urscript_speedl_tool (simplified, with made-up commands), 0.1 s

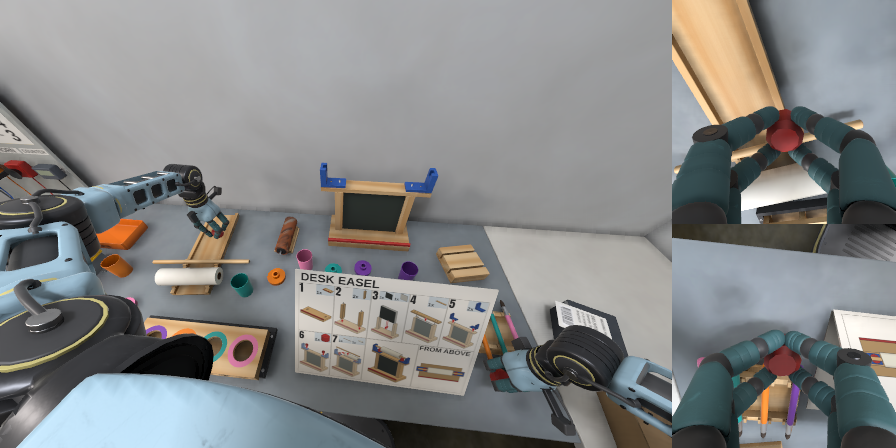R 376 609 80, 0 100 1, -100 0 -1, 0, tips 20 -7 128, 19 8 129, -19 12 130, -19 -14 130. L -406 581 490, 0 100 0, 96 0 -30, 9, tips 19 13 130, 19 -12 130, -19 -10 130, -19 12 130. Base. Head 23 48. Camera 691, 0 74 67, 100 0 0

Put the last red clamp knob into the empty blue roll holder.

right: speedl(in_tool([-0.151, -0.147, -0.090, 0.00, 0.00, 0.00]), a=5)
right: rq_move(255)
right: set_thumb([0.000, 0.000, 0.000])
right: set_index([0.000, 0.000, 0.000])
right: set_middle([0.000, 0.000, 0.000])
right: set_ring([0.000, 0.000, 0.000])
left: speedl(in_tool([0.000, 0.000, 0.000, 0.00, 0.00, 0.00]), a=5)
left: rq_move(255)
left: set_thumb([0.000, 0.000, 0.000])
left: set_index([0.000, 0.000, 0.000])
left: set_middle([0.000, 0.000, 0.000])
left: set_ring([0.000, 0.000, 0.000])
set_base([0.000, 0.000, 0.00])
set_head([0.00, 0.00])
